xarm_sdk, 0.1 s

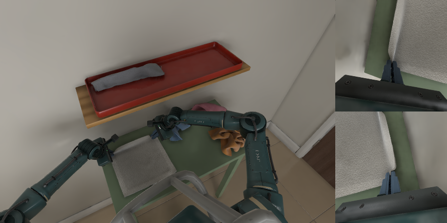R 589 -131 26, 31 41 -86, 94 1 35, 3. L 590 89 22, 33 -27 -90, -94 0 -35, 4. Base. Camera 53 44 836, 60 -29 -75, -44 -90 -1
right.set_servo_cartesian([588.7, -130.7, 26.3, 158.0, -22.1, 99.4])
right.set_gripper_position(21)
left.set_servo_cartesian([590.0, 88.9, 21.8, -159.1, -14.9, -95.6])
left.set_gripper_position(30)
base.move(0.0, 0.0, 0.0)

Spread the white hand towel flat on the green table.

right.set_servo_cartesian([593.7, -134.0, 26.5, 161.3, -22.1, 97.7])
right.set_gripper_position(106)
left.set_servo_cartesian([594.4, 90.3, 22.0, -162.3, -14.6, -94.3])
left.set_gripper_position(146)
base.move(-0.2, 0.0, 0.0)
